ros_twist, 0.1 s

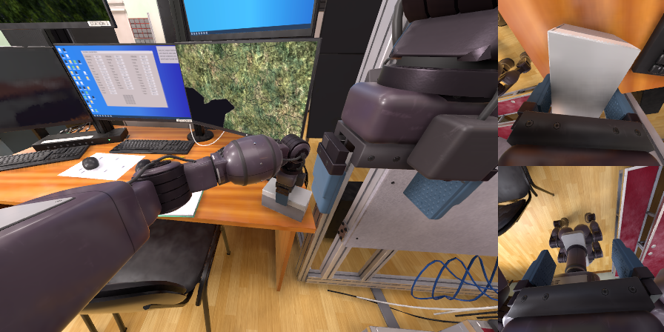R 447 -116 347, -1 0 -100, 0 -100 0, 94. L 741 -95 67, 0 0 -100, 89 -46 0, 80. Camera 312 6 472, 82 6 -57, 7 -100 0

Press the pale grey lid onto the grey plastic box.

right_twist: {linear: {x: 0.000, y: 0.000, z: 0.000}, angular: {x: 0.00, y: 0.00, z: 0.00}}
right_gripper: {position: 0.094}
left_twist: {linear: {x: 0.000, y: 0.000, z: 0.000}, angular: {x: 0.00, y: 0.00, z: 0.00}}
left_gripper: {position: 0.069}
